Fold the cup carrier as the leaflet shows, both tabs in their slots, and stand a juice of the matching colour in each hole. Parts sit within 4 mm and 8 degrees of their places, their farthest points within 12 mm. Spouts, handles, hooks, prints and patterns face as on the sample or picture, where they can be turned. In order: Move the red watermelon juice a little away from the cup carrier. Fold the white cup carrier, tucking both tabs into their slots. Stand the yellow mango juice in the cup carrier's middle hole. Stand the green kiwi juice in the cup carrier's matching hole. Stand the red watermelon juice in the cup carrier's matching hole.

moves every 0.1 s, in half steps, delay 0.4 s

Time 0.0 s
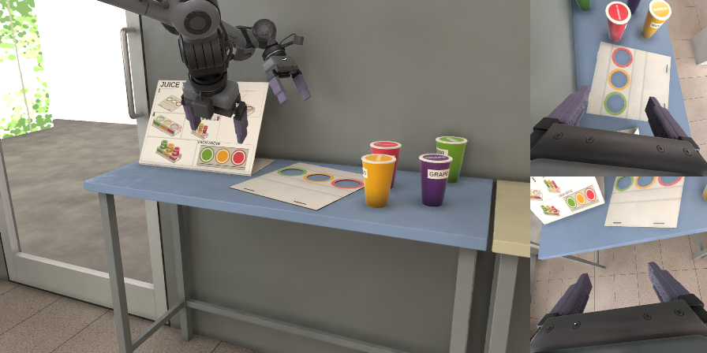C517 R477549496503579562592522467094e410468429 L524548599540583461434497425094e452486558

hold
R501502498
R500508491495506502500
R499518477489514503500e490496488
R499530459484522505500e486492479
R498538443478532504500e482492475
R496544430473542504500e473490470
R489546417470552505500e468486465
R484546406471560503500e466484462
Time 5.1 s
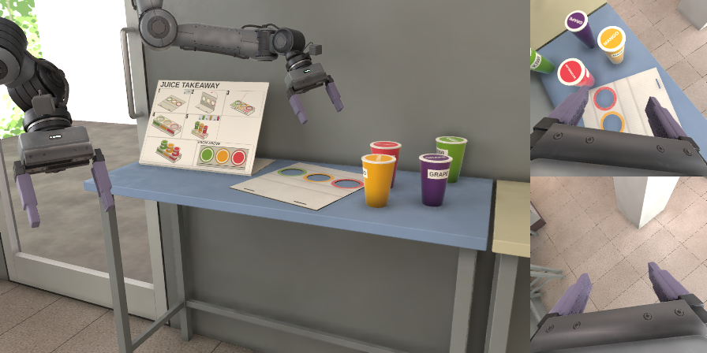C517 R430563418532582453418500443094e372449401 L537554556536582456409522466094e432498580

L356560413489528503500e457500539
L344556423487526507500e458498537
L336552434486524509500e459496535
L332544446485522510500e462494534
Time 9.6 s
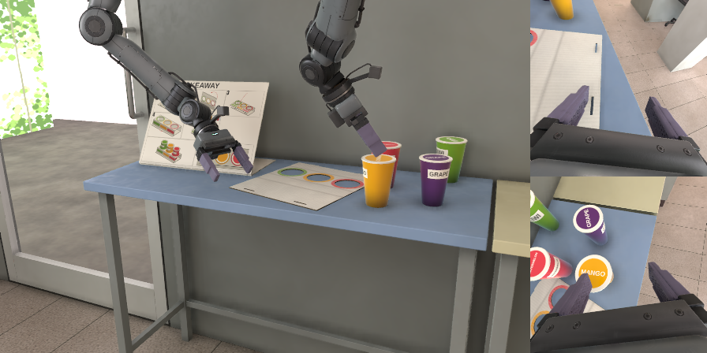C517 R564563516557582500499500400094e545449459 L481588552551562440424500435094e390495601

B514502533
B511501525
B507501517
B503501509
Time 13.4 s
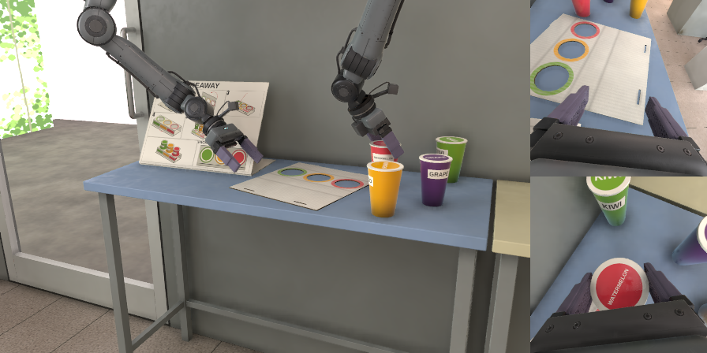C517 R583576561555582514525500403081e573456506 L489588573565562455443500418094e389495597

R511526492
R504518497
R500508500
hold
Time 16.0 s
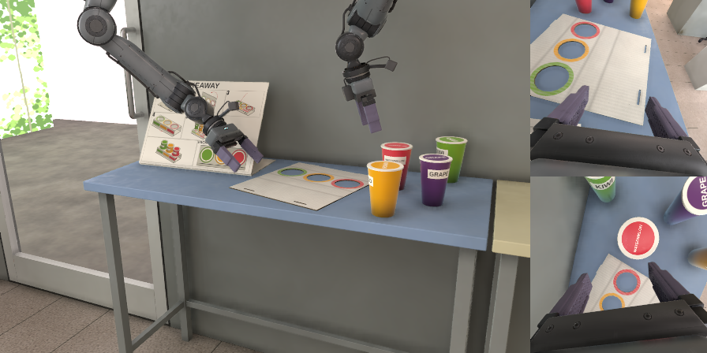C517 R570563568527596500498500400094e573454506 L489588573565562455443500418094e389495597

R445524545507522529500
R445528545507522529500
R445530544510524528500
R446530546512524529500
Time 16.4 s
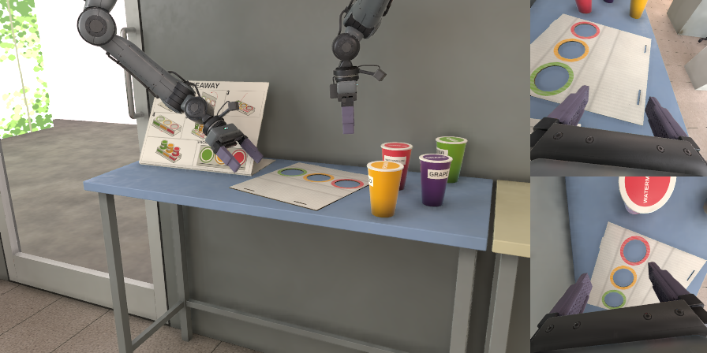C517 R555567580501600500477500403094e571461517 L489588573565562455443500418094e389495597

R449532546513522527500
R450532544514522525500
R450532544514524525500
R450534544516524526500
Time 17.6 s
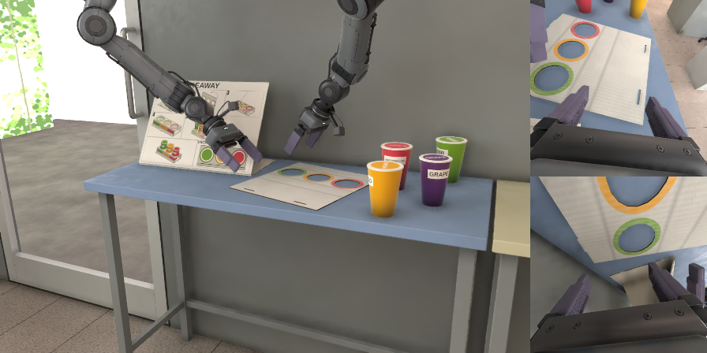C517 R525586607457583536435500424094e554480523 L489588573565562455443500418094e389495597

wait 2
R500510504 L504514497500500500470
R501522512 L505528494
R500536521500502500500 L508538493
R502544526 L505544494
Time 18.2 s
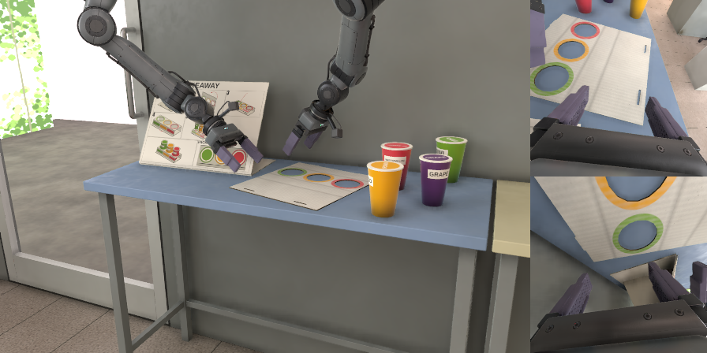C517 R524586607457582538434500424094e553481523 L489588573565562455443500418094e389495597

R500542521 L500540496
R501534512 L494530499
R498528504 L492524498
R498520499 L487528500
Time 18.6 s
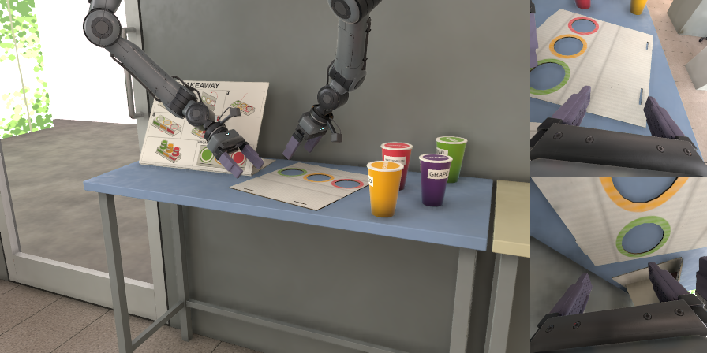C517 R524591610457582538434500425094e550483528 L491593572565562455443500418081e393496597

R496510495
R491504491 L484530505
R489504487
R485502485
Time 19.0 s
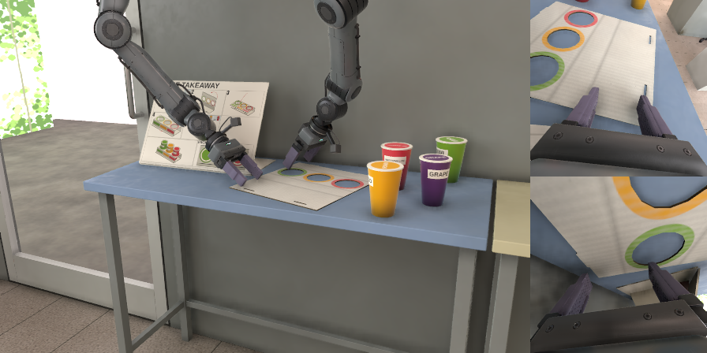C517 R524599613457582538434500425094e544485538 L491598571566560454443500418064e399497599

R485490485
R488472489
R486450488
R482434484
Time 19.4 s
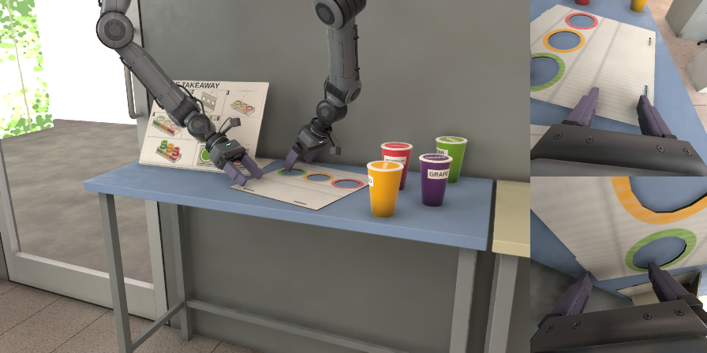C517 R524599612457582538434501425093e543485537 L492598572567558453443500418064e399498599

R476426476e541476440
R472424472
R468428465
R465434464
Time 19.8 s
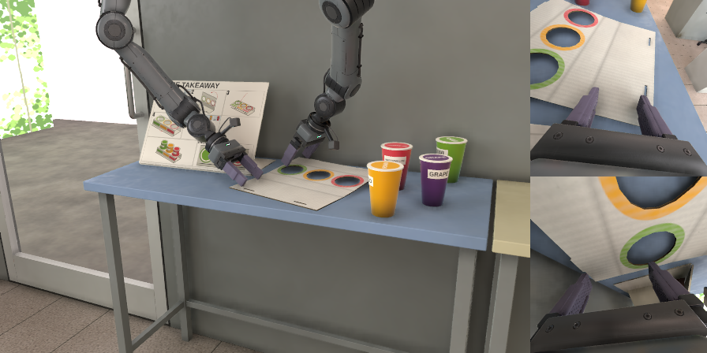C517 R523593611458582539433501425094e547484530 L491598572567558453443500418064e399498599

R468448467
R474466473
R485492485
R496516498
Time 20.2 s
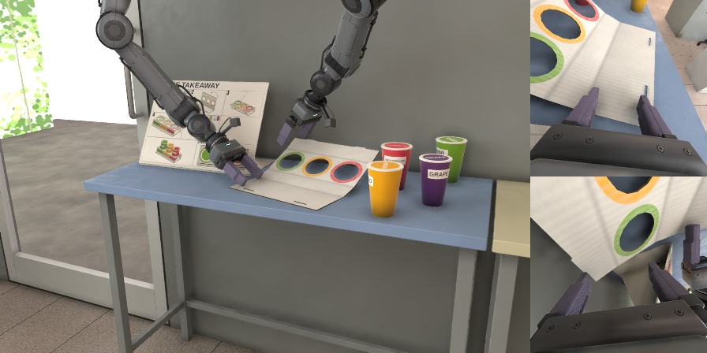C517 R520577607459582539433502426094e555479517 L491598572567558453443500418064e399498599

R504536509
R509550514
R510560515
R508566515
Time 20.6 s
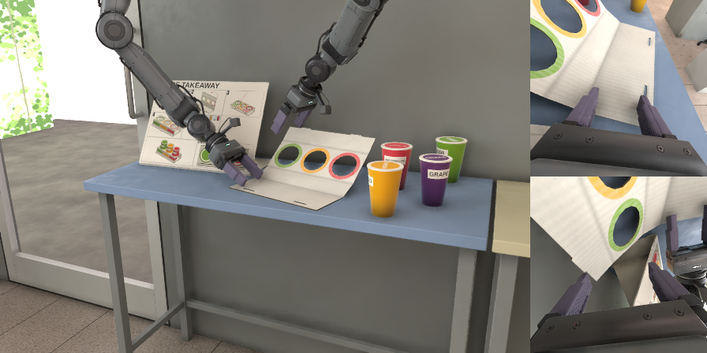C517 R516569603458582539433502426094e557477511 L491598571567558453443500418064e399498599

R508564515
R506554519
R505536521
R505520521
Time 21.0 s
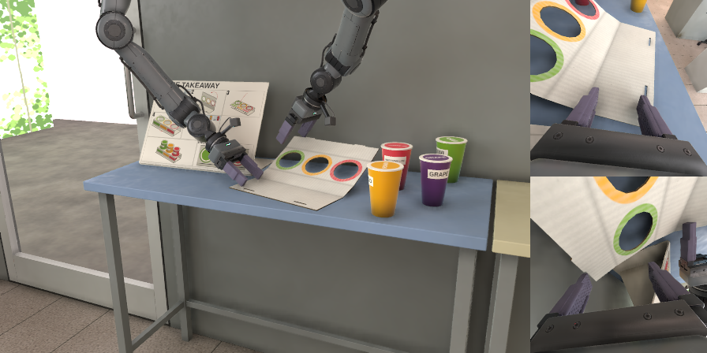C517 R520579608458582539434502425094e554480518 L491598572567558453443500418064e399498599

R505508512
R501502503
hold
hold
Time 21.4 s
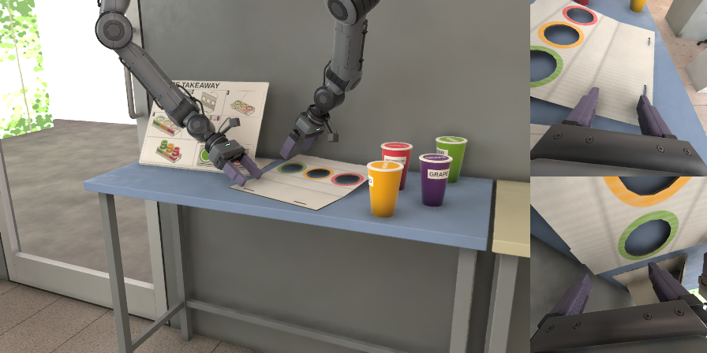C517 R522590612457582538434500425094e549483530 L491598571567558453443500418064e399498599

hold
hold
hold
R496502498
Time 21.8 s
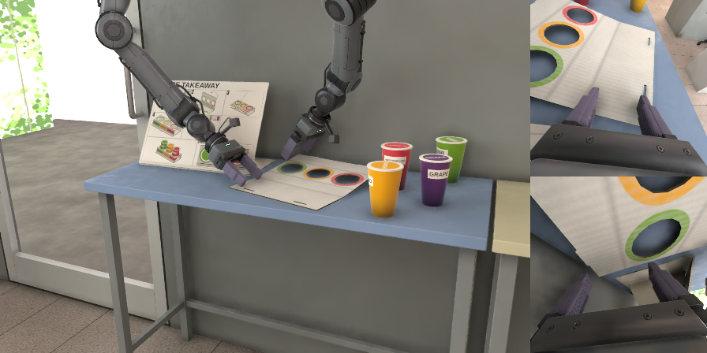C517 R523591614457582538434500425094e548483532 L491598571567558453443500418064e399498599

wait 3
R496506500
R492512503 L486530504
R492516503 L484530505
R492514503
R488508493
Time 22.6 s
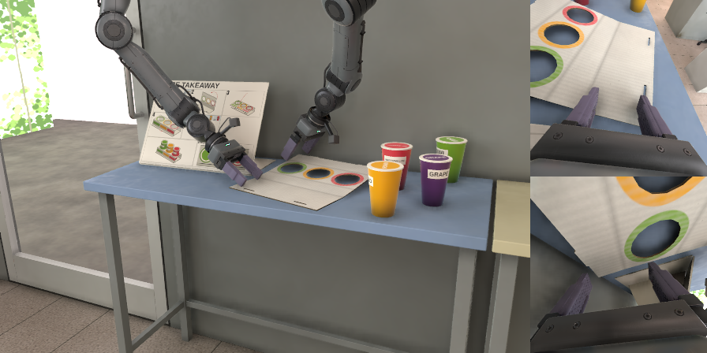C517 R523592613457582538434500425094e548484532 L491598571567558453443500418064e399498599

R487502486
R490494488
R493488492
R490472488
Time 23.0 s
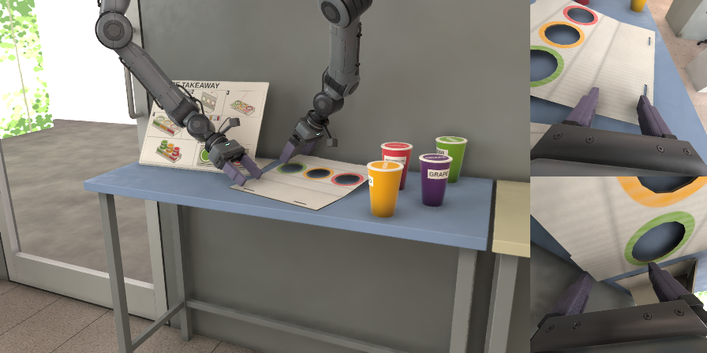C517 R522595614457582538434500425094e546485534 L491598572567558453443500418064e399498599

R486454484
R480434474
R471418465
R462416455e533472434
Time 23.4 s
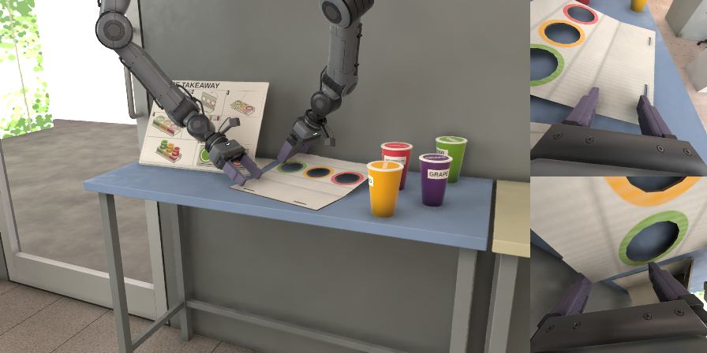C517 R520593613457582538434501425094e547485531 L491598572567558453443500418064e399498599

R454420449
R449428442 L486530502
R443434436
R438446429
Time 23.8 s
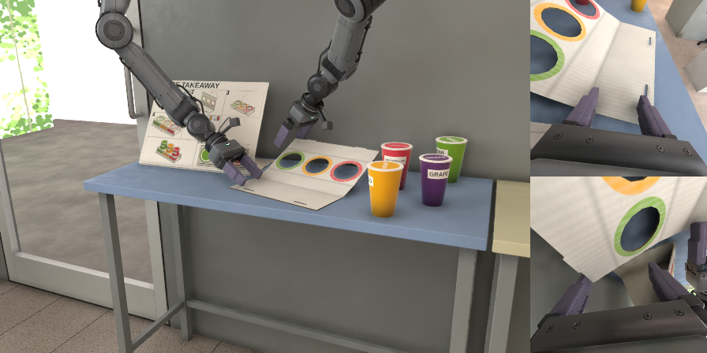C517 R516576608458582539433501425094e555479516 L491598572567558453443500418064e399498599

R433458424
R429472420
R427482419
R427490419
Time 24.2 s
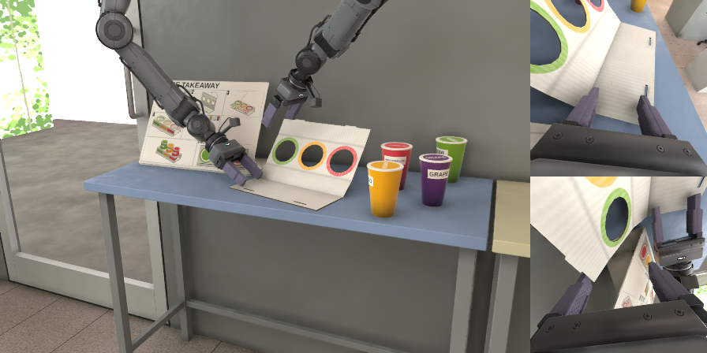C517 R506560597459582539433502426094e557474501 L491598572567558453443500418064e399498599

R428498422
R428512422
R430524423
R436540428499500502500e471504469
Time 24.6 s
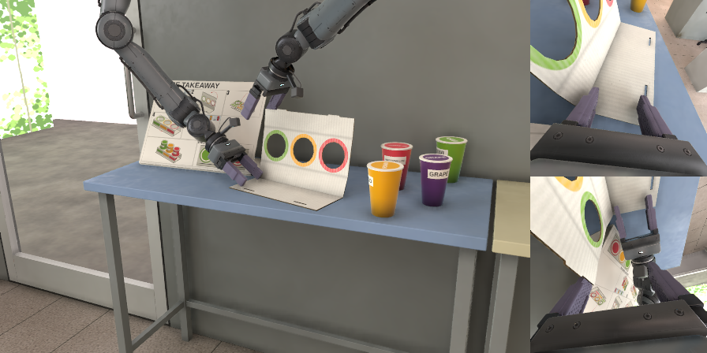C517 R494554582458582539434501425094e555472491 L491598572567558453443500418064e399498599

R440552433
R448566444501500498500
R457578453504500497500
R468584463505500496500
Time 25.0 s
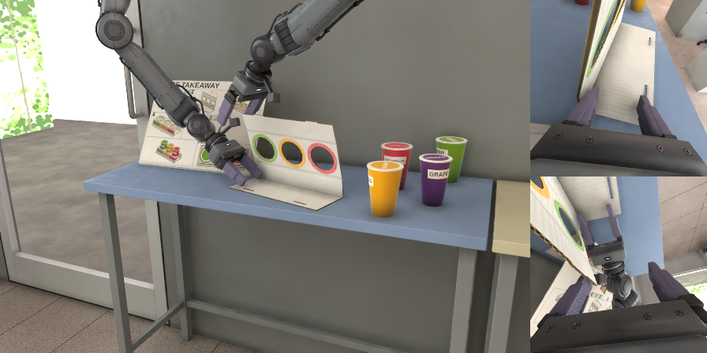C517 R479556566458582538434501425094e550470480 L491598571566558453443500418063e399498599

R477584475505500494500
R486572484505500496500
R490554488504500497500
R496530495501500498500
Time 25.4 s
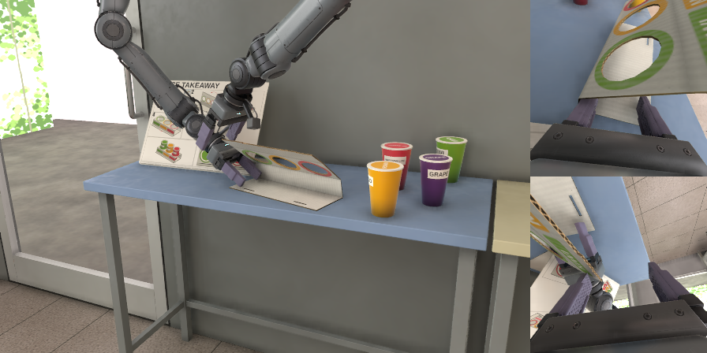C517 R467572552458582540434503425094e539476476 L490598571567558453442500418063e399498599

hold
R498504499498500499500
hold
R498502499
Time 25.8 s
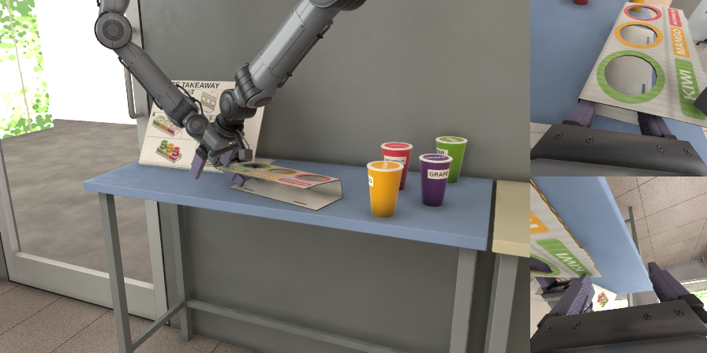C517 R464585549461581544434509425094e533480478 L490598571566558453442500418063e399498599

R500504500
R503510504504500497500
R507518508508500493500
R512526515510500489500 L488530505
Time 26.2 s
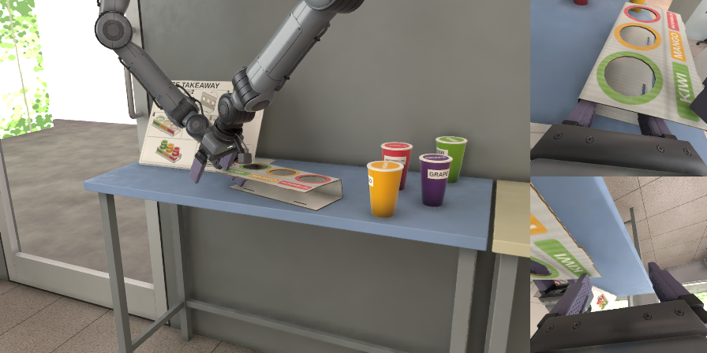C517 R464586549462582544434509425094e533480478 L490598571567558453442500418063e399498599

R517532523514502487500 L486530502
R522534527514502487500 L481530497
R524532528514502487500 L478530491
R526528532513502489500 L480530487
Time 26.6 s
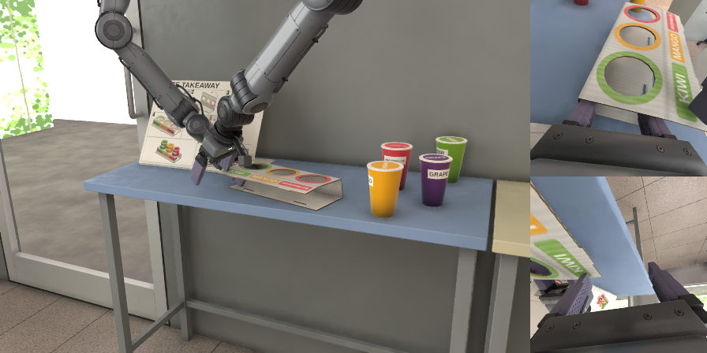C517 R465587549464581547435514426093e532481478 L491598571567558453443500418063e399498599

R531522536509502491500 L479530484
R533514540 L479530484
R535508541502502496500
hold
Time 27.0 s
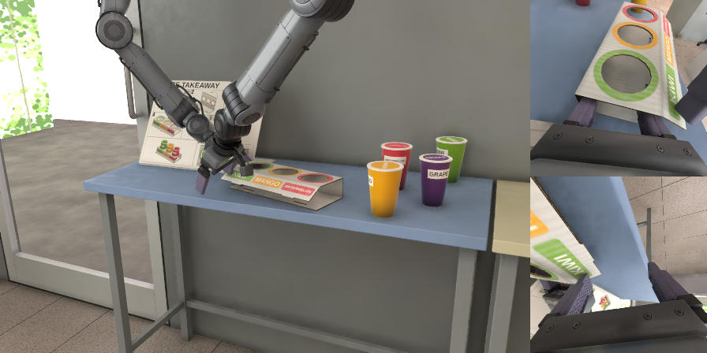C517 R467593552472578555437528428092e527484479 L491598572567558453443500418062e399498600

R526506527
hold
hold
hold
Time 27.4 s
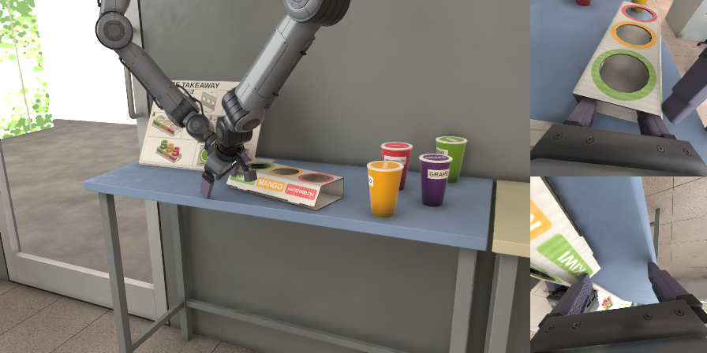C517 R469595555474577558438533429091e526485481 L491598572567558454443500418062e399498600

R525502526500504500500 L478530482
R526500527497504501500 L476530481
R526498527496502503500e520500517 L474530480
R526498527496502503500 L474530477
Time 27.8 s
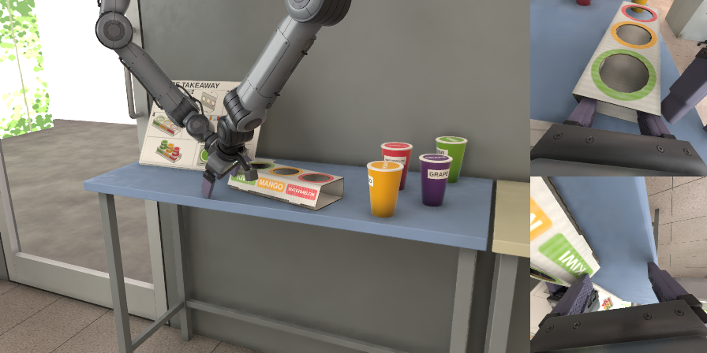C517 R469595555474577558438532428092e526485481 L491598572567558454443500418062e399498600

hold
R521500525501504498500
hold
hold
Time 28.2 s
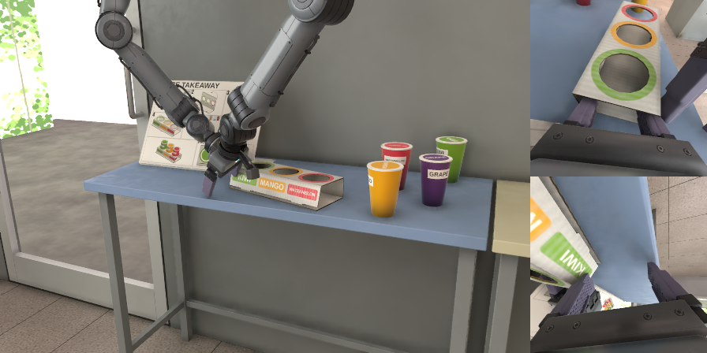C517 R470595556471578555437528427091e528485482 L491598572567558454443500418061e399498600

hold
hold
R523502525 L476530481
R523504525 L477530479503502506500
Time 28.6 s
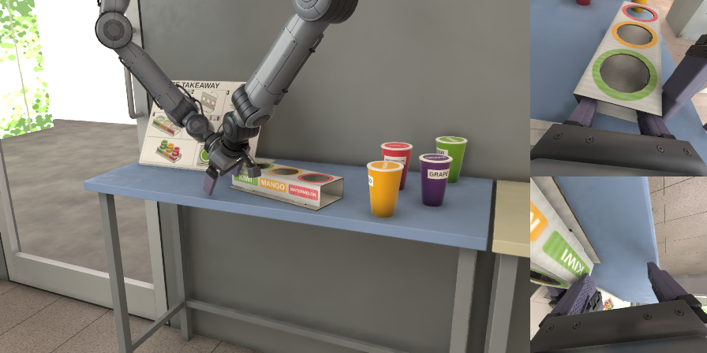C517 R470595556470579553437525427091e529485483 L491598572567558454443500418061e399497600

R523506525 L477528479501500503500
R523508525 L480528478499500502500
R521510525 L480530478497502501500
R523512525 L481530476497502501500
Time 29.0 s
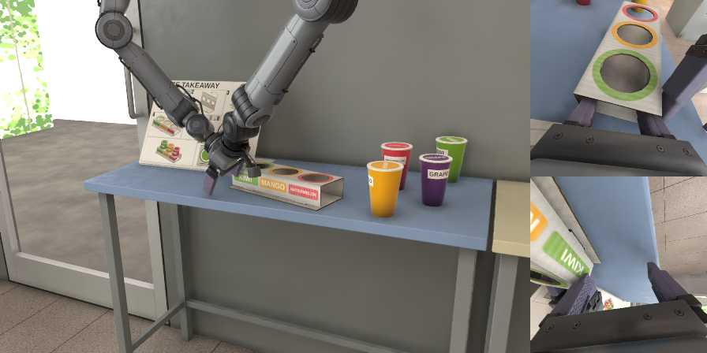C517 R470595556470579553437526427091e529485483 L491598572567557453443500418061e400498600

R521512525 L478530477497500501500
R521512525 L479530475496502503500
R521512525 L479530475498502504500
hold
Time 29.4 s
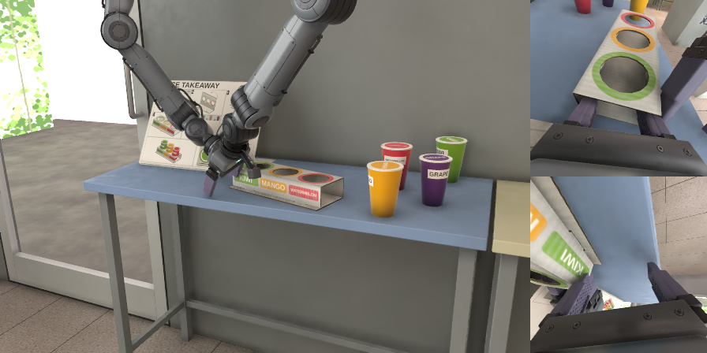C517 R471595556470579554437527427091e529485483 L491598572571551451443500418061e403498602

L478530477
hold
hold
R508504511500502500500 L482530484503500511484
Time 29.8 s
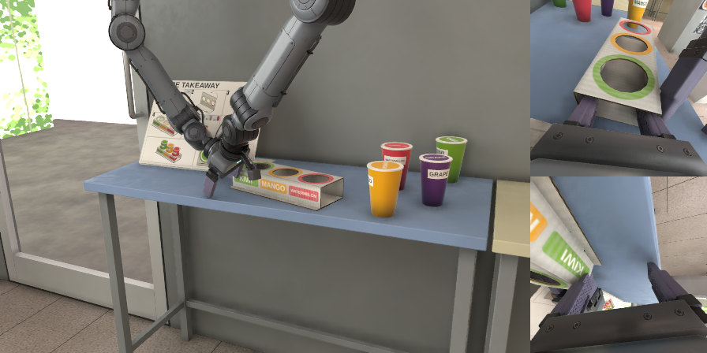C517 R471596556471578555437527427091e528485483 L492598572573546449442500418061e407499605

R498498499 L488526489502500510500
R493486492499500502500 L492514494502498505500
R492472485500500500500 L496500498502498501500
R502454474496498495500 L498498499500500500500
R515442463489496492500
R546438463483492484500
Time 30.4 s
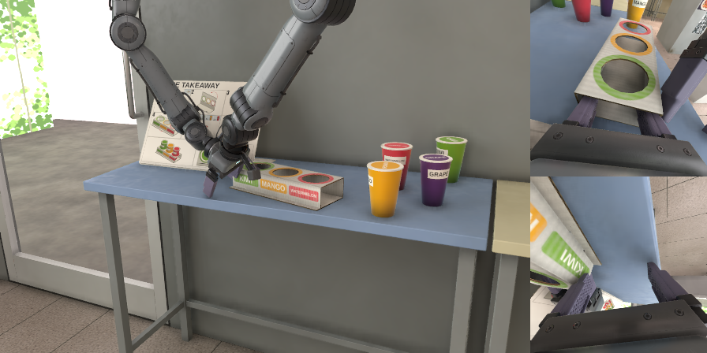C517 R470596556471579555437527427093e528485483 L492598572572545448442500419063e407499605

R564438464479490480500 L499500502
R576442467477490479500 L489498508
R580446468477488479500 L478494516
R586454466478488477500 L466492523
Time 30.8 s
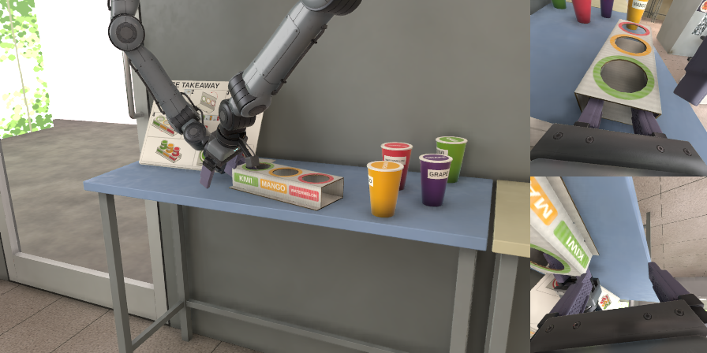C517 R471586550472582550439526425094e533479476 L492597572573545448442500418045e406499605

R589462463479488475500 L460488529502498501500
R594470463479488475500e541452495 L455482530505492507500e424484490
R597478461479490475500 L454478523507486513500
R598486459482490475500 L457478518509482518500
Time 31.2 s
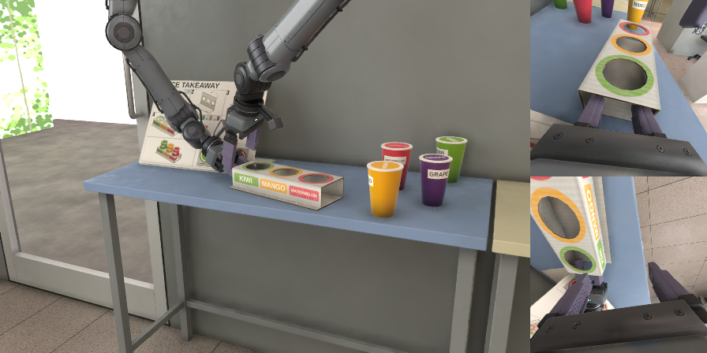C517 R489571541484594531451520415094e547464470 L489596574573545448442500418045e401498605

R600492460482490475500 L462478512510480519500
R602496461482490475500 L468478510510480519500
R604498462483488473500 L472482510510482516500
R602500461484488471500 L479486509506486510500
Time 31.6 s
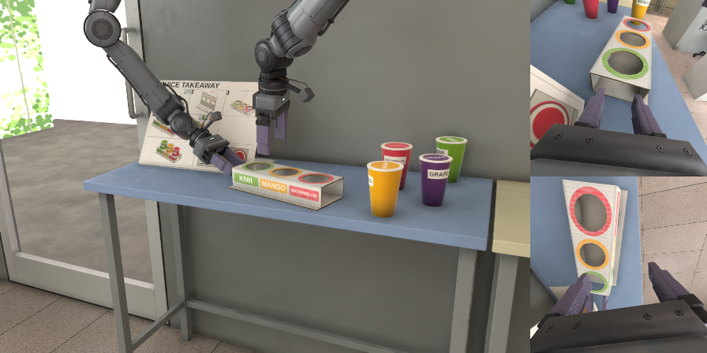C517 R508565534499599517461515409094e553455469 L480592580573551454447500415045e388495602

R602500461485490472500 L486492504503492506500
R601502463485490472500 L494496503503496504500
R601502463486488470500
R593510465488490471500
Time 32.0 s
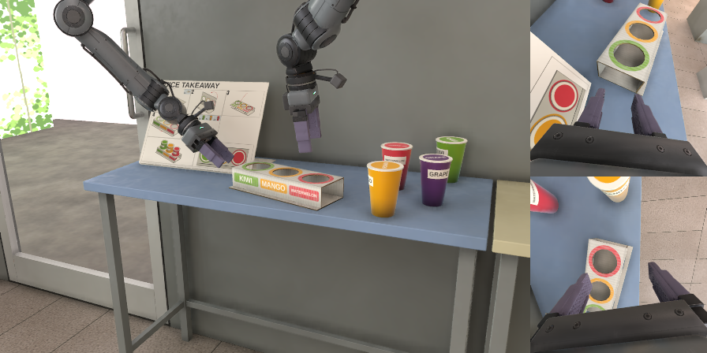C517 R530564525517598504471509405094e557448467 L472588582570564469460500409045e374487591

R580518468491492475500
R555520477493492483500
R534516486495494488500
R516510495
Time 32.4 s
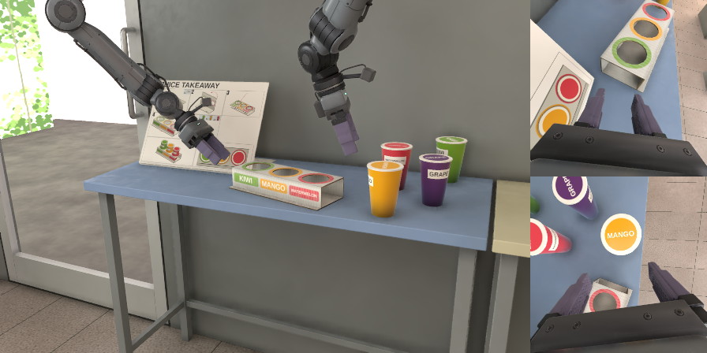C517 R555564515541591495482503402094e559444467 L470586583569567473463500407045e372485588

R505504498499500497500
hold
hold
R504514500 L500502500500500500540
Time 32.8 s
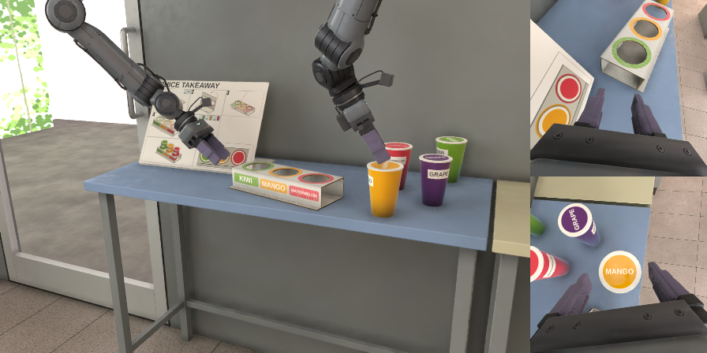C517 R566568510552585493487500401094e558447468 L470586583569567473463500407045e372485588

R509528500503500499500 L500502500500500500540
R512538499 L500500500500500500540
R513542498 L500500500500500500540
R512540499 L500500500500500500540
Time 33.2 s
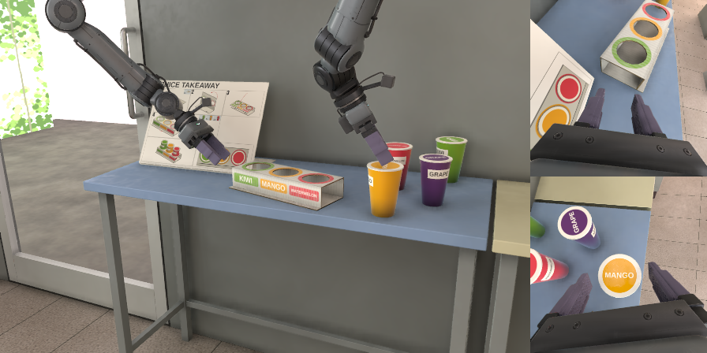C517 R567568510552585492487499401094e558448468 L470586583569567473463500407045e372485588

R509532500e501520516 L499500502500500500538
R504518500
L500500500
R501500498
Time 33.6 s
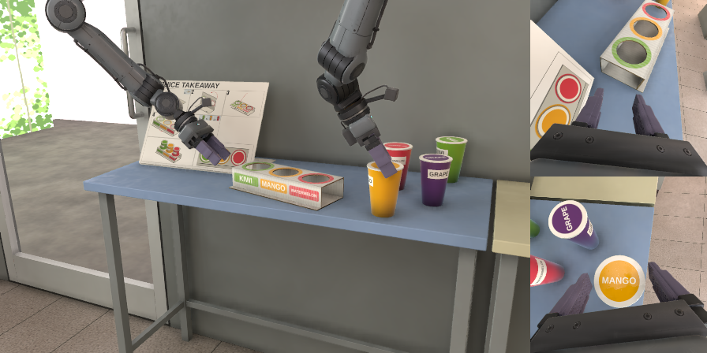C517 R569576510553585494487501401094e557453470 L471586583569567473463500407056e372485588

hold
hold
hold
hold
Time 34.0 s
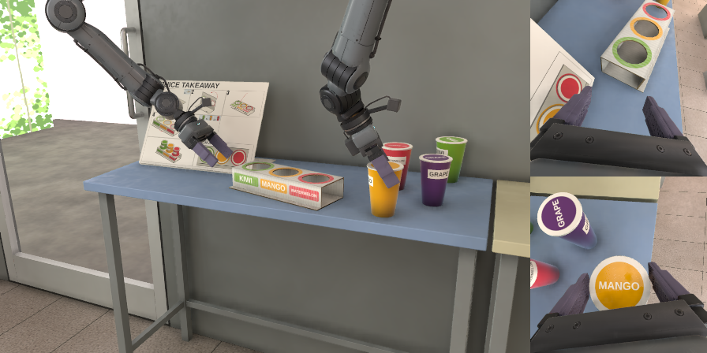C517 R570580510553585494487501401094e557455472 L470586583569567473463500407094e372485588

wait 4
R502500501500500500496
hold
hold
hold
R500500500500500500496
hold
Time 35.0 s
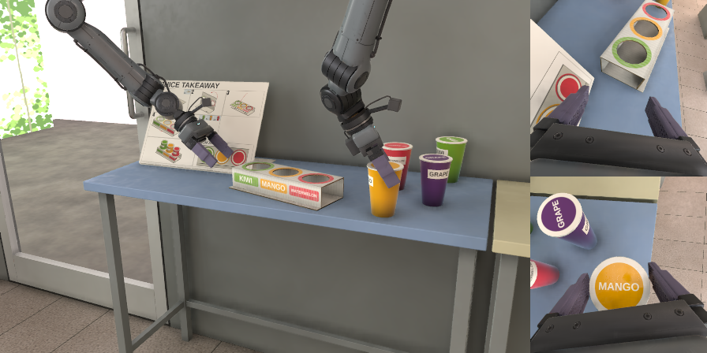C517 R571580510553585493487501401094e557455472 L470586583569567473463500407094e372485588

R500500500500500500496
hold
R500500500500500500496
hold
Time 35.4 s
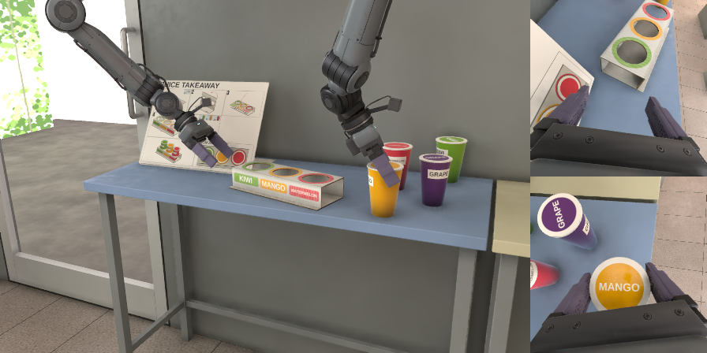C517 R571580510553585493487501401086e557455472 L470586583569567473463500407094e372485588

R500500500500500500496
hold
R500492500
R498478499
